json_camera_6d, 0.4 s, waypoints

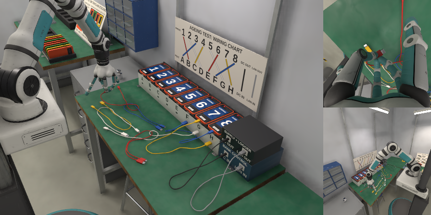R -286 -95 1526, 1 83 56, 70 40 -60, 6, tips 0 -10 145, 93 -30 144, 6 9 144, -6 9 144, -100 -33 140. Base. Camera 861, -1 -82 -57
{"arm": {"position": [-0.286, -0.095, 1.526], "rotation": [0.717, -0.399, 0.572, 0.697, 0.398, -0.596], "gripper": 0.006, "thumb": [0.000, -0.010, 0.145], "index": [0.093, -0.030, 0.144], "middle": [0.006, 0.009, 0.144], "ring": [-0.006, 0.009, 0.144], "little": [-0.100, -0.033, 0.140]}, "base": [0.000, 0.000, 0.000]}

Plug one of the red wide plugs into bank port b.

{"arm": {"position": [-0.275, -0.066, 1.536], "rotation": [0.969, -0.147, 0.198, 0.246, 0.544, -0.802], "gripper": 0.000, "thumb": [0.000, 0.003, 0.136], "index": [0.093, -0.030, 0.144], "middle": [0.001, 0.000, 0.137], "ring": [0.000, 0.000, 0.137], "little": [-0.100, -0.033, 0.140]}, "base": [0.000, 0.000, 0.000]}
